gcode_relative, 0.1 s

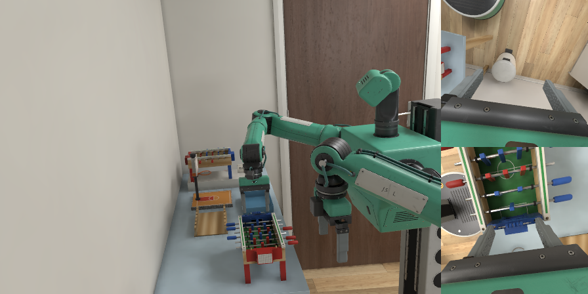R 497 -93 918, 2 20 -98, 100 -7 1, 74. L 396 436 1071, 0 0 -100, 0 100 0, 110. Base. Camera 665 1196 1550, -4 -96 -28, -99 7 -9

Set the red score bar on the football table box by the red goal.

T1 G91 G1 X-0.6 Y-12.0 Z10.0 A-0.4 B0.4 C-4.1 S74.3
